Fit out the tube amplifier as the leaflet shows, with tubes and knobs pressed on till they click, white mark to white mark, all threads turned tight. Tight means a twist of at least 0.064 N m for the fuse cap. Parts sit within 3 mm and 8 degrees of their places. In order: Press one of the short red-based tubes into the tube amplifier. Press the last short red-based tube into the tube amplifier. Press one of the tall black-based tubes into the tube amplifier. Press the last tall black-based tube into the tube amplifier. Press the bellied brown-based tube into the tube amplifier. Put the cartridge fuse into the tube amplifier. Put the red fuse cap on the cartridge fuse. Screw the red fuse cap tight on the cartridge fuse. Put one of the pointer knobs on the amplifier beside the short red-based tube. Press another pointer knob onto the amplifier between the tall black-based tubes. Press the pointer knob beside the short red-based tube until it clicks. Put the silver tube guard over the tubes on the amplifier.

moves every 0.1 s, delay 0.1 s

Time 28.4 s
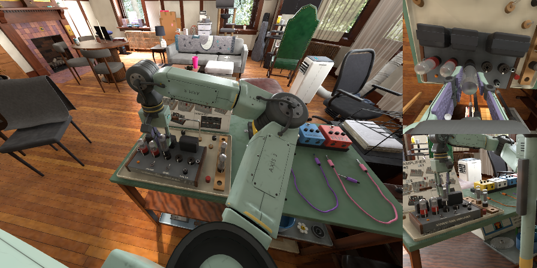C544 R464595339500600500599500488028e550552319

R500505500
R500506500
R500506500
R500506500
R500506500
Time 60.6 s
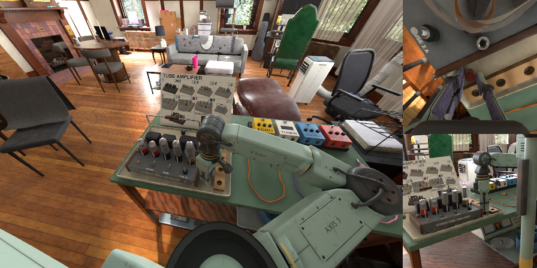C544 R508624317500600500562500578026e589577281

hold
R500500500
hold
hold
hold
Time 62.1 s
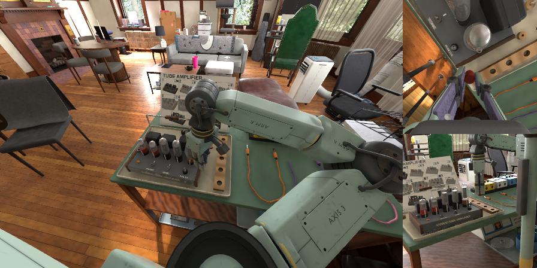C544 R501598318500600500568500573019e584560288

R467497504500511500500
R471508503500509500500
R478516502500507501500
R485519502500505501500
R492517501500503501500
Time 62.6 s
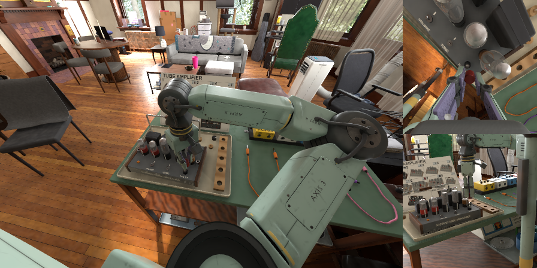C544 R486601320500600500579500561019e574551299

R497510500
R499504500
hold
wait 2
R500501500501501500500
R500503500
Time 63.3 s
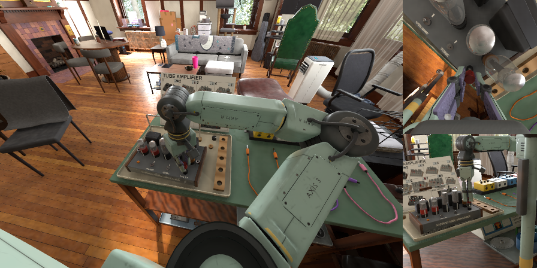C544 R485604320500600500580500560019e573552301

R500505500
R500505500
R500506500
R500506500
R500506500
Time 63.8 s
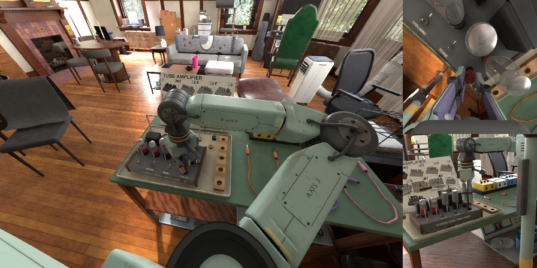C544 R485606320500600501581500559019e573553301

R500506499
R500506499e500499499
R500505500
hold
hold
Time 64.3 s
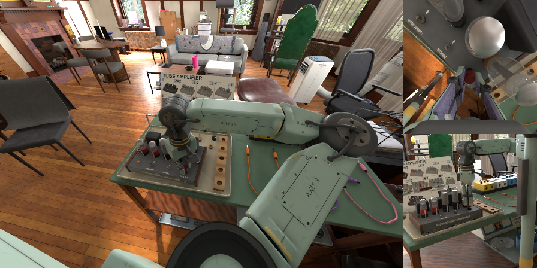C544 R485609320500600501581500559019e573553301

R500501500500502500500
R500501500500513500500
R500500500500527500500
R500500500500541500500
R500500500500548500500e499492497
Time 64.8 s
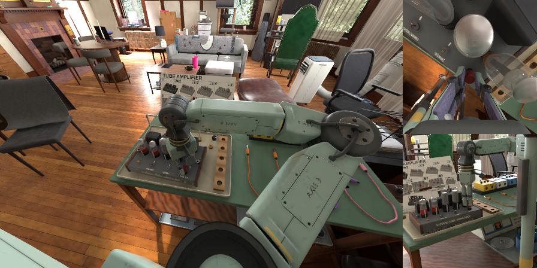C544 R485610320500600501590499543019e573551300

R500500500500551500500e499494498
R500500500500552501500e500503501
R500500500500553501500e499497498
R499500500500553500500e500503502
R499500500500547501500e500501500
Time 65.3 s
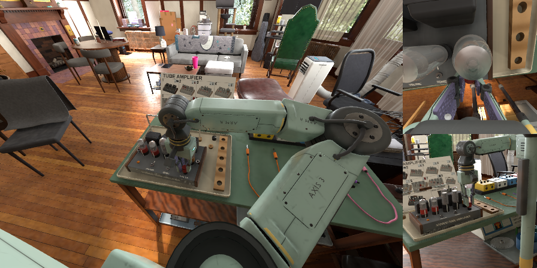C544 R485610320501600500591500458019e573548299

R499500501500537501500
R499500501500522501500
hold
hold
hold
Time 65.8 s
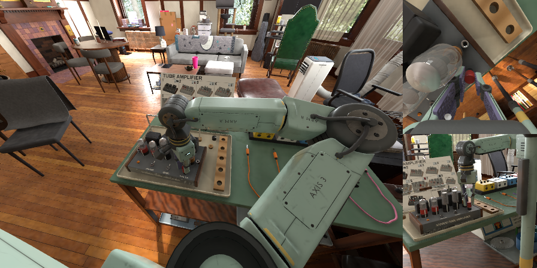C544 R485610320501600500556499417018e572547298

R500500500500500500500
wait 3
R500500500500500500510
R500500500500500500508
hold
hold
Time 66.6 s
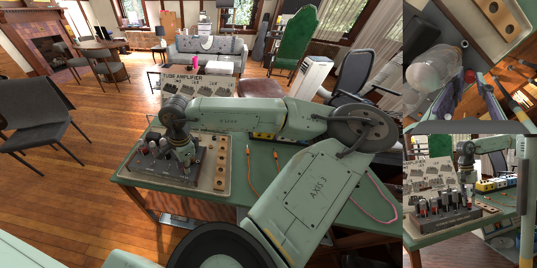C544 R485610320501600500555499417027e573546298

R500500500500495500500
R499500501501483500500
R499500501500471501500
R500500500500460500500
R500500500500453500500
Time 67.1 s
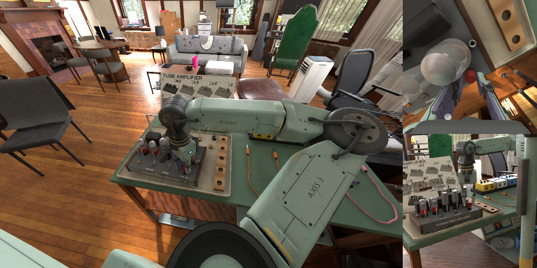C544 R485610320500600500577500436027e573550299

R500500500500451500500
R500500500500450500500
R500500500500451499500
R499500500500450499500e497514508
R499500500500451500500e499501501
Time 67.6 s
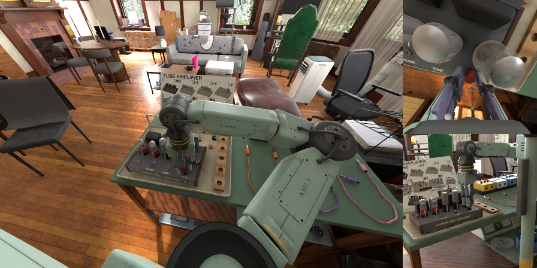C544 R485610320500600500598500518027e573562304

R500500499500454500500
R500500499500459500500
R500501500500469500488
R500500501500483500500
R501500501500499500500
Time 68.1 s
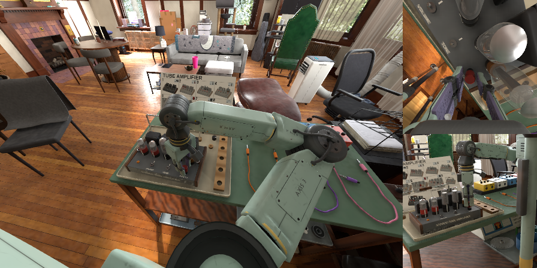C544 R485609320500600500565500576026e573566306

R500500500500516500500e500490497
R500501500500530499500
R500501500500541499500
R500501500500547500495
R500501500500550500500
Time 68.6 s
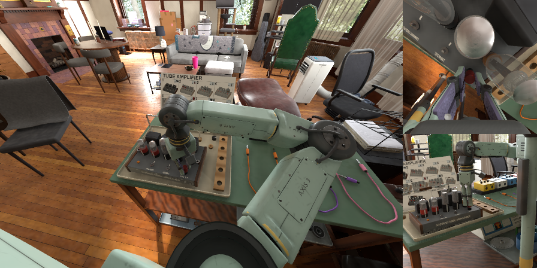C544 R485610320500600500591500542019e573561304

R500501500500550500500
R500501500501550500500
R500501500501550500500e499474488
R499501500500550500500e499483493
R499501500500548500500e500495498
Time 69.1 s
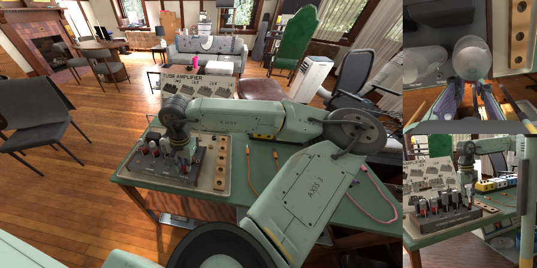C544 R485609320500600500590500457019e573550300

R499501500500541500500
R499501500500530501500e501502500
R499501500500516501500
R499501501500505500500
hold
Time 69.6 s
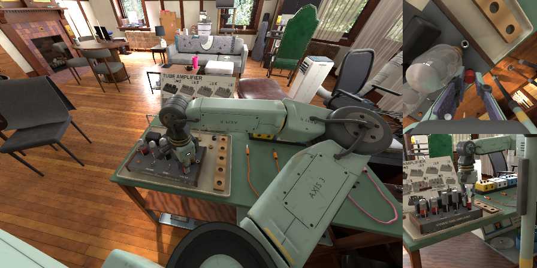C544 R485610320500600500556500417019e573548299

hold
R500500500500500500500
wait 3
R500500500500500500510
R500500500500500500507
hold
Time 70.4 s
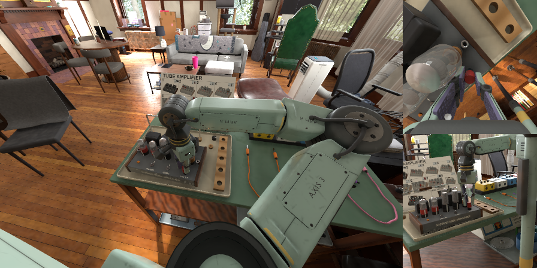C544 R485610320501600500555500416020e573548299

hold
R500500500500496500500
R499500500500486500500
R499500501500473500500
R499501501500462501500
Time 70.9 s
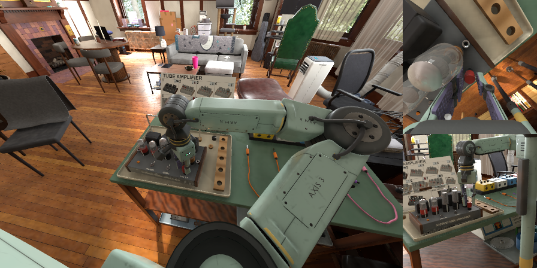C544 R485610320501600500561500421026e573549299

R500501500500454500500
R500500499500451500500
R500500500500451500500
R500500500500450500500
R500500500500451499500e500505503
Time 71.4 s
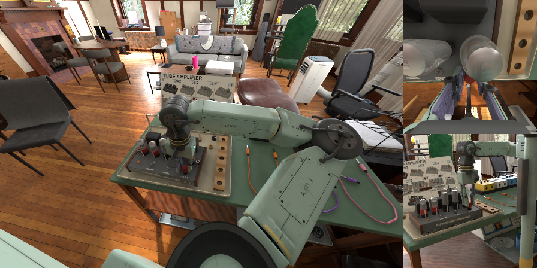C544 R485610320500600500599500487026e573560304

R500500499500449499500e499499501
R500500499500451500500
R499501500500457500500
R499500500500467500488
R500500500500481500500
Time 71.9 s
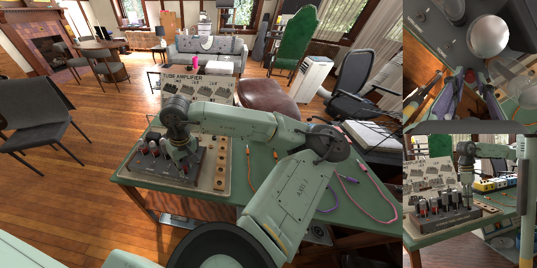C544 R485610320500600500576500565026e573566305

R501500501500496500500
R501501501500513500500
R500500500500527500500
R500501500500540500500
R500501500500546500494e501477492
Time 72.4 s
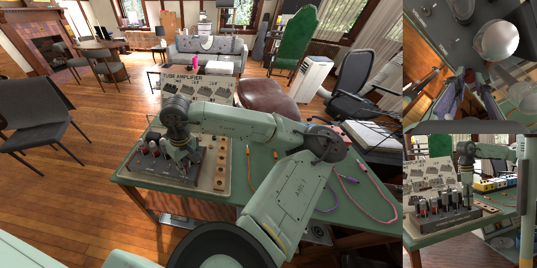C544 R485610320500600500577500564019e573566306

R500501500500550500500
R500501500500550500500
R500501500500549500500
R499501500500550500500
R499501500500550500500
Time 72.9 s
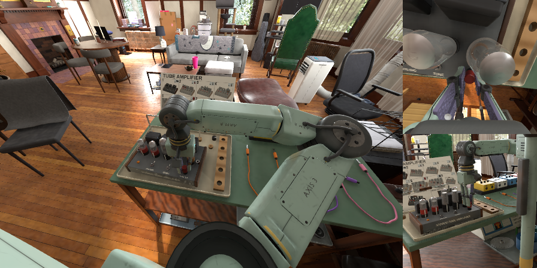C544 R485610320500600500599500485019e573554301

R499501500500548500500e499488495
R499501500500543500500e500497499
R499501501500532500500
R499501501500519500500
hold
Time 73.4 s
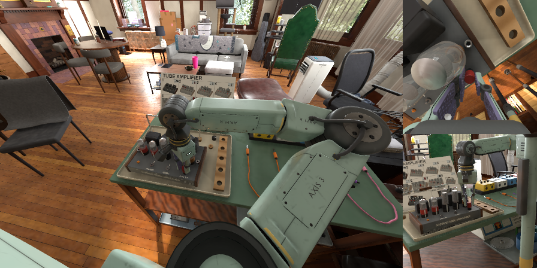C544 R485610320500600500560500420019e573548299

hold
R500500500500500500500
hold
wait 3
R500500500500500500510
R500500500500500500508
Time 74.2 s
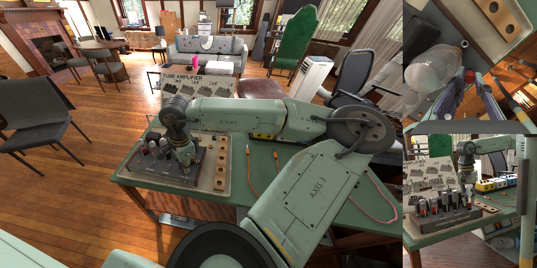C544 R485610320500600500555500417019e573547298

hold
hold
R500500501500494500500
R499500501500482500500
R499501501500469500500
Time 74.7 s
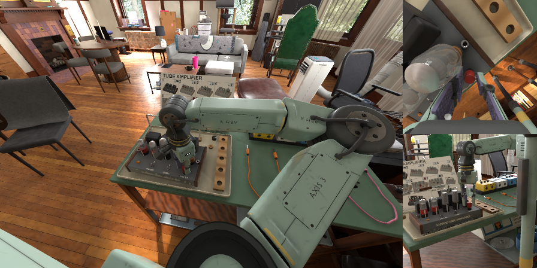C544 R485610320500600500557500418027e573548298

R499501500500459500500
R500500500500453500500
R500500500500450500500
R500500500500451500500
R500500500500450500500
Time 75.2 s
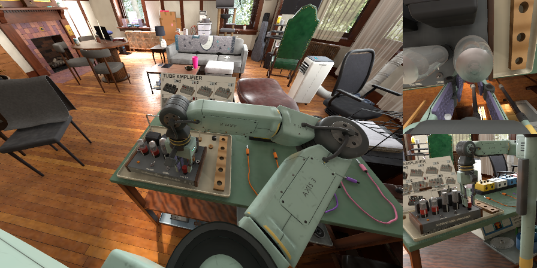C544 R485610320500600500597500475027e573558303

R500500500500450499500e500505503
R500501499500450499500e499499501
R500500499500454499500
R500500499500461500500
R500500500500472500487
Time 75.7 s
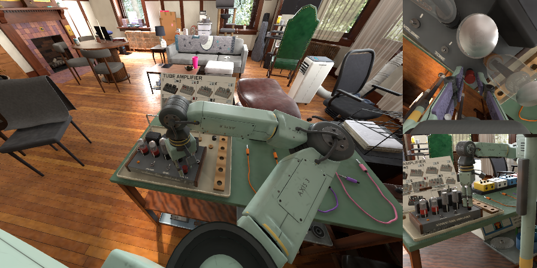C544 R485610320500600500581500558027e573563305

R500500500500485500500
R500500501500501500500
R500500501500517500500
R500500501500532500500
R500500501500542500500
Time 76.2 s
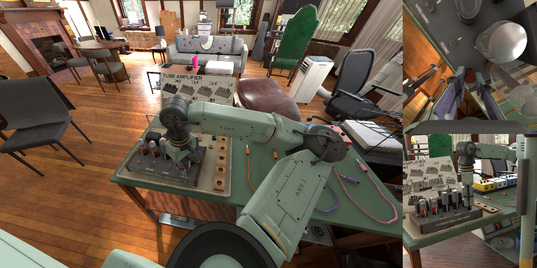C544 R485610320500600500571500570019e573566306

R500500501500548500500
R499500501501550500500e501475491
R499500501501551500500
R500500501501550500500
R500500501500550501500
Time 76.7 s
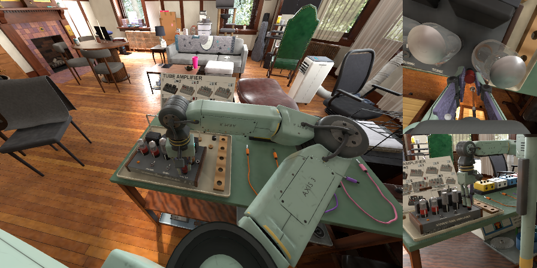C544 R485610320501600500600499498019e573555302

R500500501501550501500
R499500501501548500500e499492497
R499500501501540500500
R499500501500530500500
hold
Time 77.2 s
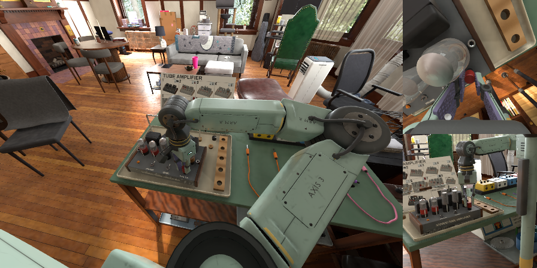C544 R485610320501600500566500425019e573548299

R500500501500505500500
hold
hold
R500500501501500500510
R500500501500500500508
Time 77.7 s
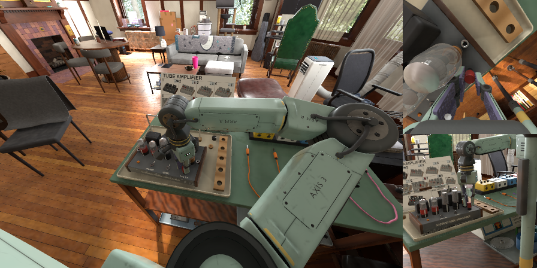C544 R485610320501600500556500417019e572546298

R500500501500500500500
hold
R500500500500494500500
R500500500500482500500
R499500500500469500500
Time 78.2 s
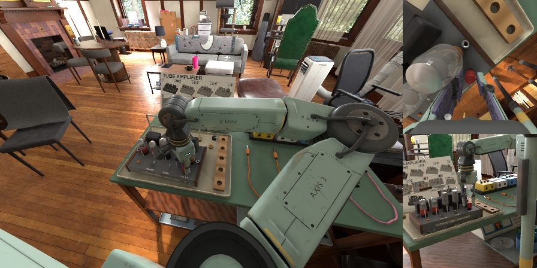C544 R485610320501600500558500418027e573547298

R499501500500459500500
R500500500500453500500
R501500500500451500500
R500500500500451500500
R499501500500451500500
